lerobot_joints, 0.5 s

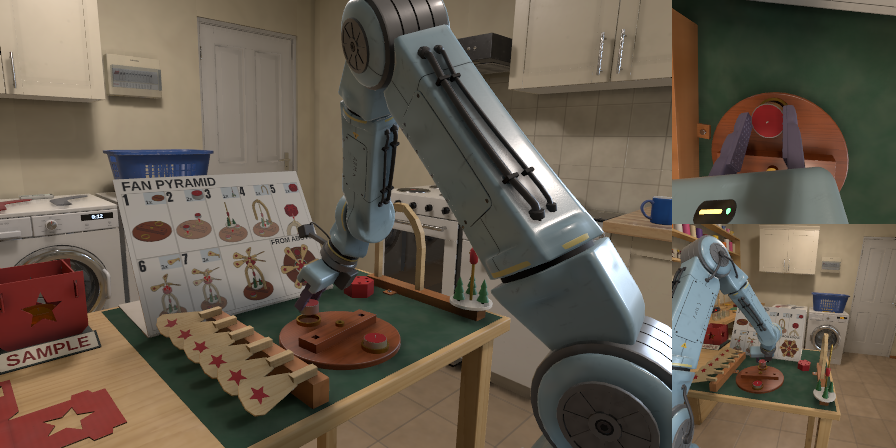R joints -9 34 -32 118 76 40 60, 582 -85 914, 50 17 -85, 33 -94 0, 36. Torso joints 486. Camera -37 407 1208, 74 -65 -19, -66 -75 1
{"j1.pos": -8.7, "j2.pos": 33.6, "j3.pos": -31.9, "j4.pos": 117.7, "j5.pos": 76.0, "j6.pos": 39.6, "j7.pos": 60.0, "grip.pos": 51, "t1.pos": 486.3}

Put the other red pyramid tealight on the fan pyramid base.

{"j1.pos": -8.3, "j2.pos": 34.3, "j3.pos": -31.3, "j4.pos": 117.9, "j5.pos": 77.6, "j6.pos": 39.7, "j7.pos": 58.2, "grip.pos": 46, "t1.pos": 486.4}
